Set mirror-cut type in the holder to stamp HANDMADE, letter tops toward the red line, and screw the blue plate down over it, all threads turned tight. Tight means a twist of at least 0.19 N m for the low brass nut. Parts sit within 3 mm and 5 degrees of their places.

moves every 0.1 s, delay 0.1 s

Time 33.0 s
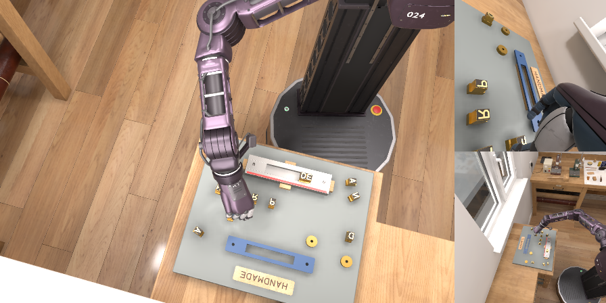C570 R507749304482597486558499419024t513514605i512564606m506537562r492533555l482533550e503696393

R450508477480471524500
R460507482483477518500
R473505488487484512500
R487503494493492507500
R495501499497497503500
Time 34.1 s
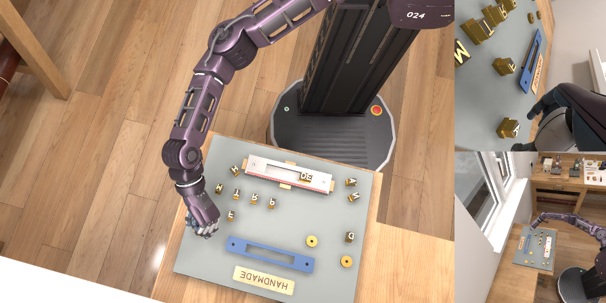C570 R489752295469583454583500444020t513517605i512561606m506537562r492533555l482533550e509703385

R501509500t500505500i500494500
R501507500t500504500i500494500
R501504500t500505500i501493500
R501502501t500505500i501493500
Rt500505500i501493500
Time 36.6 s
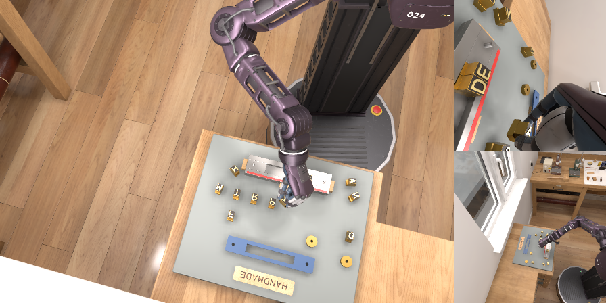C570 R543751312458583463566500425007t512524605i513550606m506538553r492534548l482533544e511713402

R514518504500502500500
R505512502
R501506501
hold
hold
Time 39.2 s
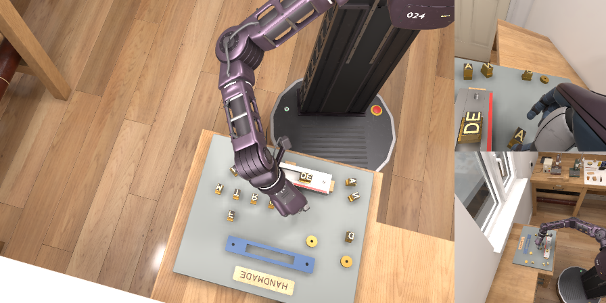C570 R545751313520597517566500425024t513514605i513564606m505536562r492534555l482533550e512709387

R501502501t500505500i500494500
R501505500500502501500
R502509500t500505500i500494500
R502510500500502500500t500505500i500494500
R502509500t500505500i500494500
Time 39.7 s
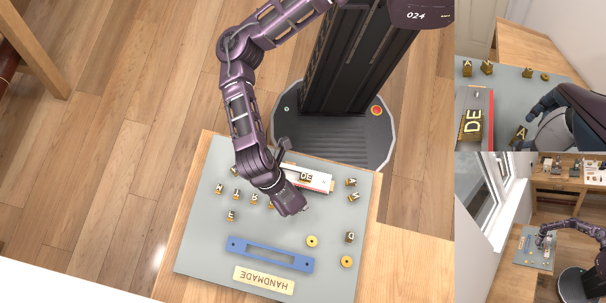C570 R546754313520597517564500423015t513520605i513557606m505536562r492534555l482533550e512710388

R501507500t500505500i500494500
R501504500t500505500i500494500
Rt500505500i501494500
Rt500502499i501497499
Rt500507498i501493497m500500499r500500499l500500499
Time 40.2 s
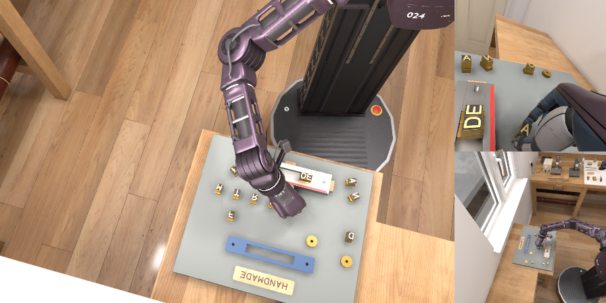C570 R546756313520597516564500423008t513524605i513551606m505536562r492534555l482533550e513711388

R501498501t501512496i502489495m500500497r500500497l500500498
R501495501t501513496i502488496
R501489500m500500497l501500498
R501483500m500500497r500500498l501500498
R501479502500504500500r500500498
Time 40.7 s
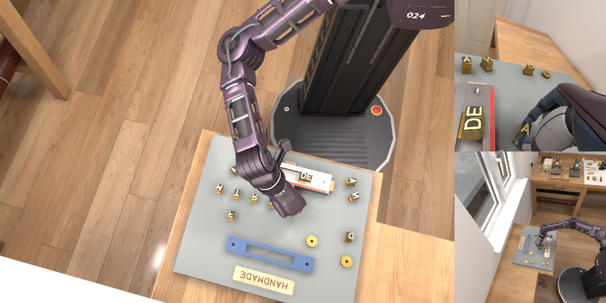C570 R546754313520597516564500423006t513525604i514551606m505537559r492534553l483533548e512710388

R501478506499509499500
R501481512498518497500i501487495m500500497r500500498l500500498
R501487519497527496500e484491540
R501493523496533495500e486492547
R503498524495535495500t502512497i502488496m500501498r500501498l500501498e492497548
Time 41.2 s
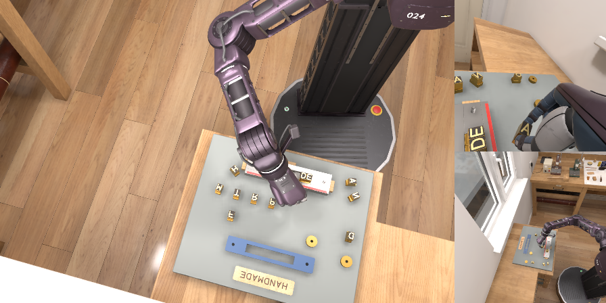C570 R546745318526596507540496408006t513525604i513550605m505537555r492533550l482533545e505705402

R504501524494534496500e503509546
R505503524494534496500e518527546
R503502520495531497500
R501502515496524498500r500501499l500501499
R501502508498514500500
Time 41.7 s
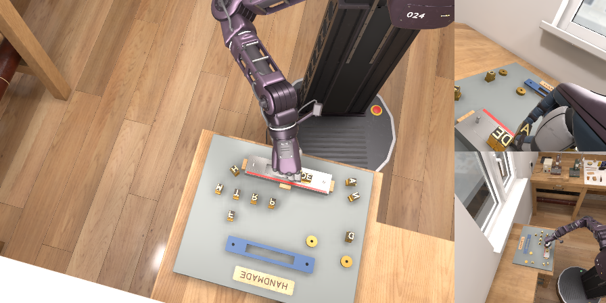C570 R547745328530594481485485402007t513525604i513550605m505538553r492534548l482534543e513716422

R501502504500507500500
hold
Rr499501499
hold
R501501499
R501505499499500501500
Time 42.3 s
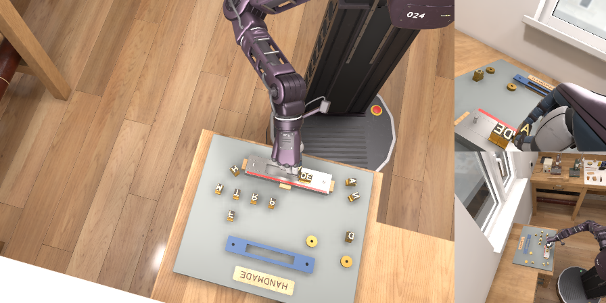C570 R547746329528593478476485404007t513525604i513550605m505538553r491536547l482535542e515719424

R501509500
R501511501
R501510500
R501508499
R501505499
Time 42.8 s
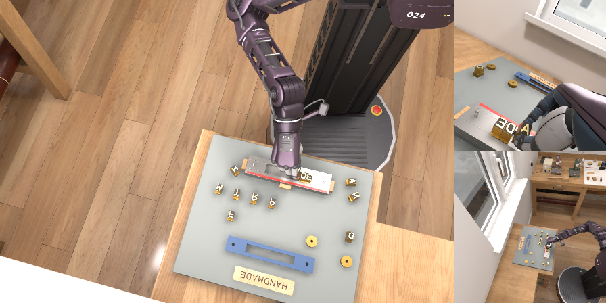C570 R547750329527593477476483404007t513525604i513550605m505538553r491536547l482535542e517721425

R501502500502500500500
R501501501504500499500
R500502499507500498500
R500503497510500498500
R500504497510500498500
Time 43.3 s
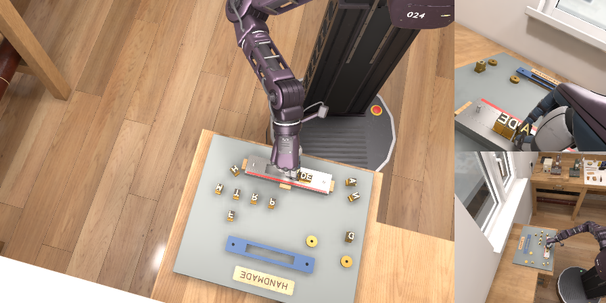C570 R547752329529594483476490403007t513525604i513550605m505538553r491536547l482535542e516719422

R501503497507500499500
R502503498504500500500
R503501498502500501500
R503501499501500502500
R503500499500500503500
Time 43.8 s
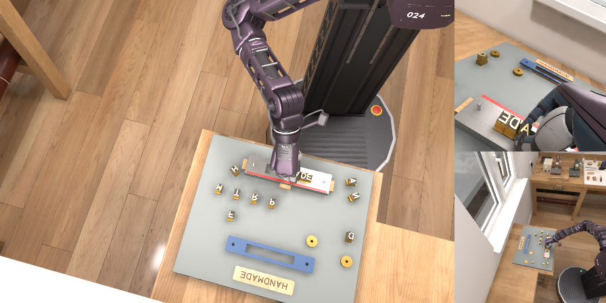C570 R547753329529595492476499403007t513525604i513550605m505538553r491536547l482535542e515719417

hold
hold
hold
R501500500t500506498i501494498
R501501500t499500500i500499500
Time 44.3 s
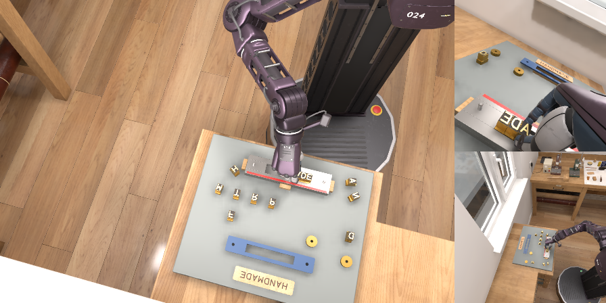C570 R547753329527596492476499403007t513524604i513550605m505538553r491536547l482535542e515720417

Rt500498500i500502500
R501499500t501496500i500504500
R501497500t500490500i499512500m500500502r500500501l500500501
R501495500t500490500i500513500m500501503r500498505l500498504
R501492500t500495500i500508500m500500504r500499504l500499503
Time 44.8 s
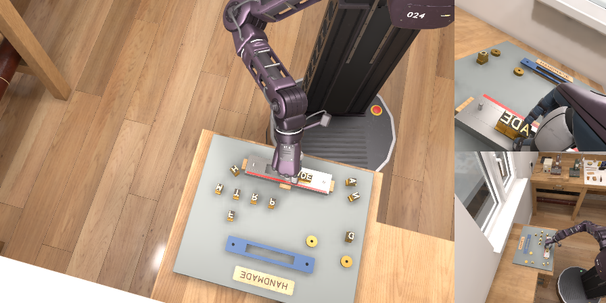C570 R547753329527596492476499403022t513515605i512561606m505538555r491535548l482534544e515720417

R499490500t500499500m500500505r501498503l501499505
R492488498500501499500m500500504r500500504
R483489497500502497500m500499504r500500504l501499503
R469491495499503494500m500499503
R457494493498503493500r500500502l500500501
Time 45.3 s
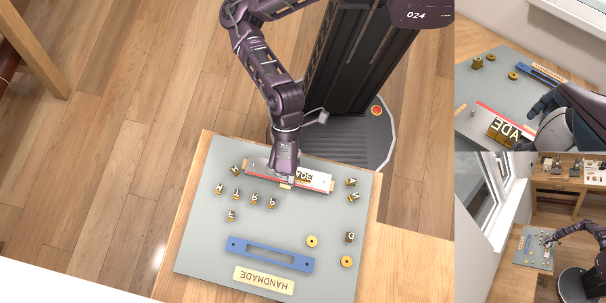C570 R543748328530595491474499403024t513514605i513564606m505537561r492534554l482533549e511715418

R450498492497504492500
R449502492497504492500
R449505493497504492500
R450507493498504492500
R450508493498505492500
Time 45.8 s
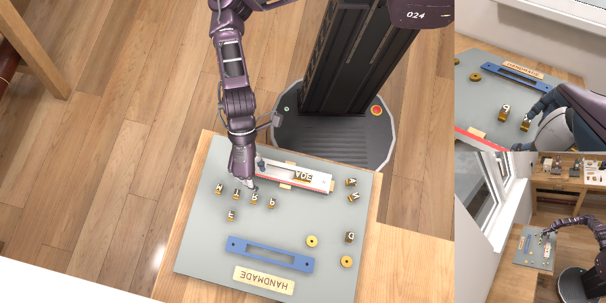C570 R519748324542589485468499405024t513514605i513564606m505537562r492534556l482533550e506707419

R452508492497504493500
R463506494497503494500
R475504496498502496500
R489502498
R497500499500501500500
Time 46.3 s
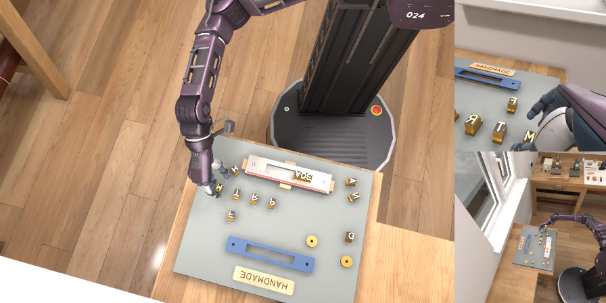C570 R500751321551584480464500407024t513514605i513564606m505537562r492534556l482533550e506708414

hold
hold
R501504500t500505500i500494500
R500508500500499500500
R500510500t500505500i500494500
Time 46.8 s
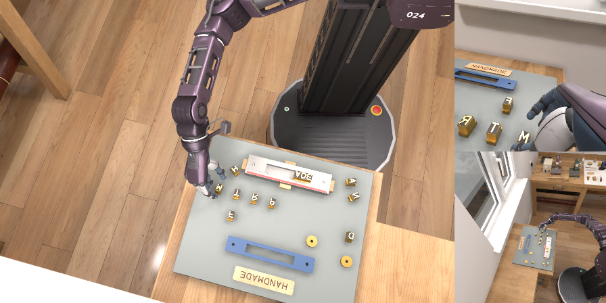C570 R500752321551584480463500407020t513517605i513561606m505537562r492534556l482533550e506708414

R500509500500499500500t500505500i500494500
R501507500i500494500
R501505500t499505500i500493500
Rt499505500i500493500
R501500500t500505500i501493500
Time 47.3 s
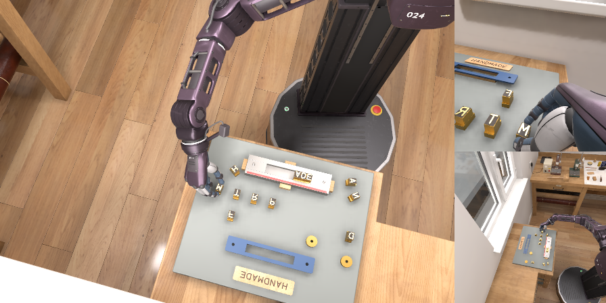C570 R500756321551584480464500407008t513523605i513551606m505537562r492534556l482533550e508710413

Rt500503499i501495498
Rt501508498i502491497m500500499r500500499l500500499
R502497500t501513496i502488495m500500497r500500497l500500498
R502492500t501514496i502488495l501500498
R501485500t501514496i502486495m500500497r500500498l501501498
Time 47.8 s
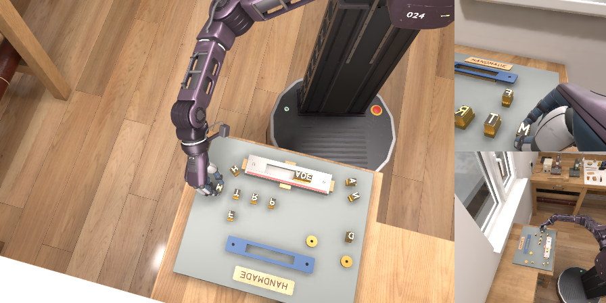C570 R500756321551584480464500407007t513524605i514550606m505537560r492534554l482533549e507710413

R502481501m500500497r500500498l501501498
R511478502499499500500r500500498l500500498
R522479505498498500500
R538483508496496500500t502514496i502487495m500500498r500500498l500500498
R550490511494495500500
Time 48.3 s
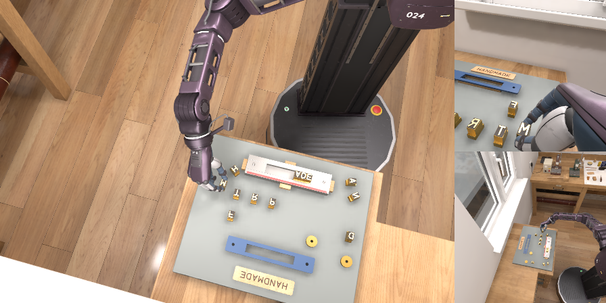C570 R505747322551584480466498406007t512524605i513550606m505537557r492534551l482533546e505706419

R558497513493495499500
R560500514493495499500m500500498r500501498l500501498
R559502513494495499500
R555503512494495499500
R545503510495496498500
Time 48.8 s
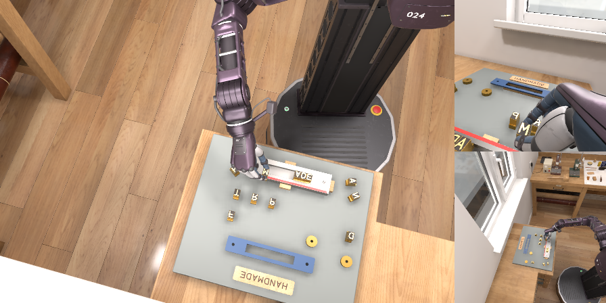C570 R532746328553581475473488404007t513524605i514550606m506537554r492535548l482535543e513714429

R530501507497497499500m500501499r500501499
R516500503
hold
R502500499500500499500
hold
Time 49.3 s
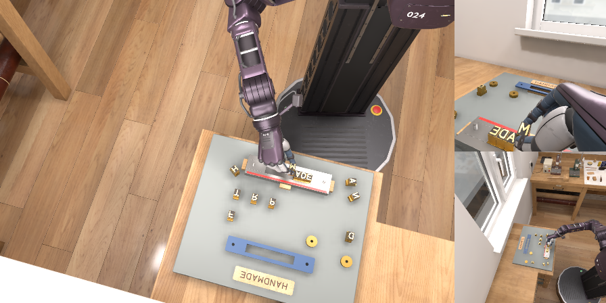C570 R543746331555579474476484404007t513524605i514550606m506538553r492535547l482535543e516717431

hold
R501504499501501499500
R501509499501502499500
R501511499501502499500
R500510499
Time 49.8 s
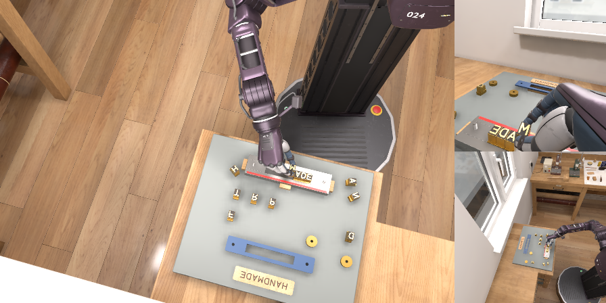C570 R543748330556578473474486404007t513524605i514550606m506538553r492535547l482535543e517719431

R500507500
R501505500t503514496i502487496r499501500
R502503501502500500500
R501502500504500499500
R500502499508500498500
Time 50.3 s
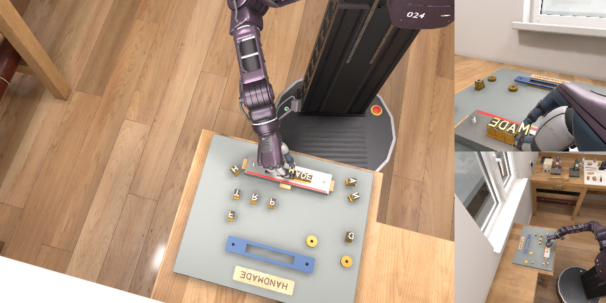C570 R543751330556579474474487404007t514525605i514550606m506538553r491536547l482535543e517719430

R500502497510500498500
R500503497509500498500
R501504498507500499500
R502503498504500500500
R502501498502500502500
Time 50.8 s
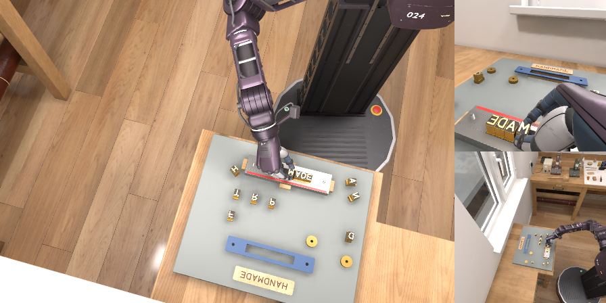C570 R543753330558580485474501404007t514525605i514550606m506538553r491536547l482535543e515718426

R503500499501500502500
R503500499501500502500
R503500499500500502500
hold
hold
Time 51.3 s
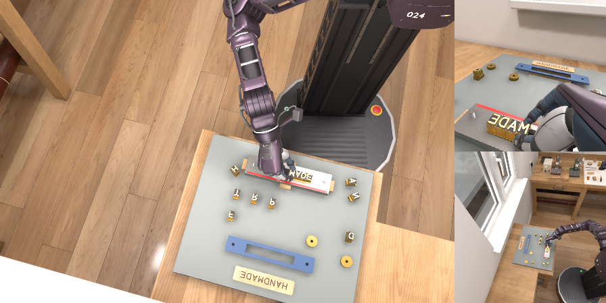C570 R544753329556582486474501404007t514525605i514550606m506538553r491536547l482535543e515719425

hold
R501501500t501507499i501493498
Rt501500500i500499500
Rt500498500i500502500
R501498500t500496500i499504500
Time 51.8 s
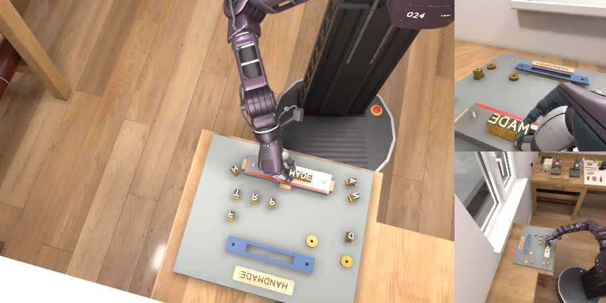C570 R544754329556582486474501404009t514523605i514551607m506538553r491536547l482535543e515719425

R501491500t500491500i500513499m500500502r500500501l500500501
R501483500t499489500i499514499m500499505r500500503l501498502
R501480500t499495499i499509499m500500505r500499504l500499504
R502481500m500500505r500498506l500499503
R502488499t500501500m500499504
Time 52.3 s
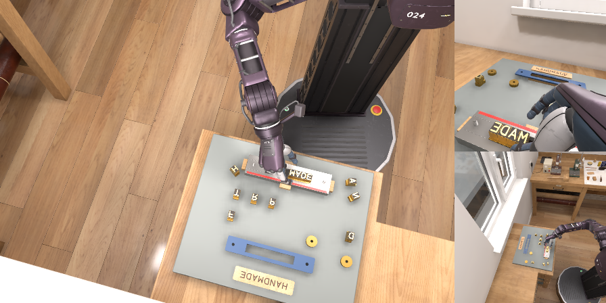C570 R544747330556582486473501404025t513514604i512565605m506538558r491535552l482533546e513716425

R501495499i500499500m500499504l500500501
Rl501500501
Rr500500501l501500501
Rl501500501
Rl500500501
Rl500500501
R501498500l500500502
R501493500e500493500
R501485500e500485500
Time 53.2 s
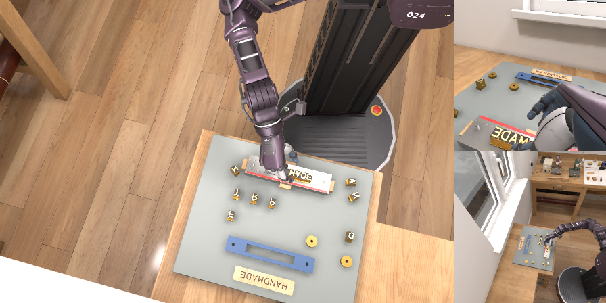C570 R544745329556582486473501404024t513514605i512564605m506537562r491534555l482533550e513715424

R501477500e500478500
R501472500e498475499
R501473500e498476499
R501476500e499477499
R501478500e500478500
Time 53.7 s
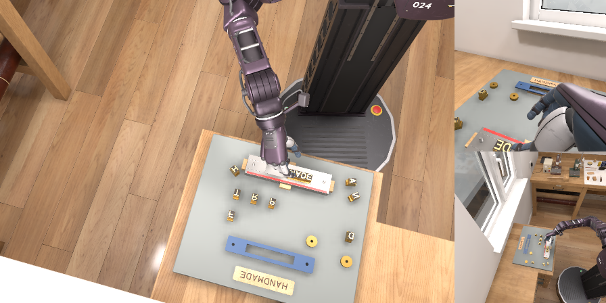C570 R544733329556582486473501404024t513514605i512564605m506537562r491534555l482533550e512704424

R501479500e500478500
R501479500e500478500
R501478500e500478500
R501478499e500478500
R502478499e500478500
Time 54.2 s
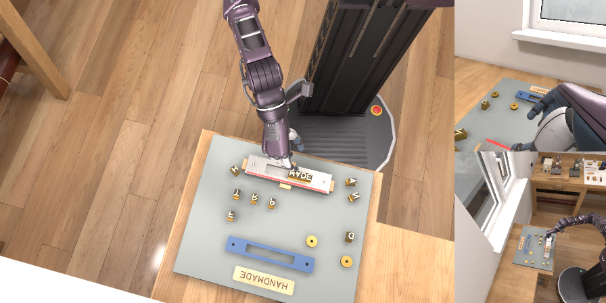C570 R543723330556582486474501404024t513514605i512564605m506537562r491534555l482533550e513694424

R502480500e501478500
R501485500e502480501
R501492500
hold
hold
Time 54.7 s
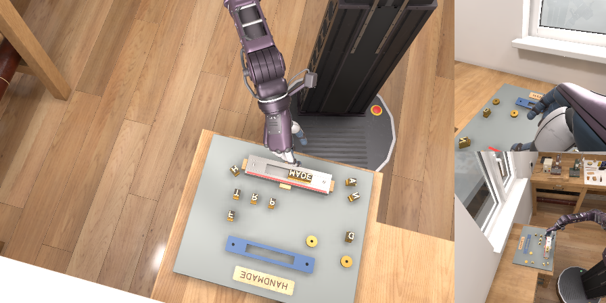C570 R544716330556582486474501404024t513514605i512564605m506537562r491534555l482533550e513686424

hold
hold
R506499495501494504500
R512499488502487509500
R519498479502478517500
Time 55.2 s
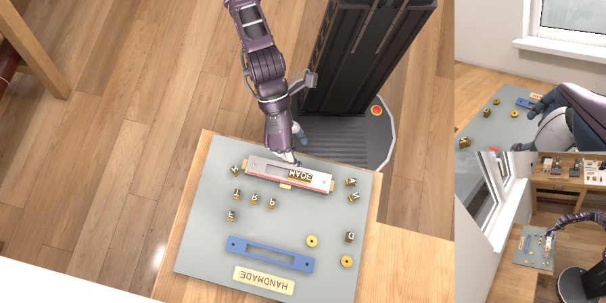C570 R545716329554584489478501402023t513514605i512564605m506537562r491534555l482533550e511685420

R525499474502472522500
R528498471499467526500
R530499471496466526500
R530506473493466525500
R530516474491466524500
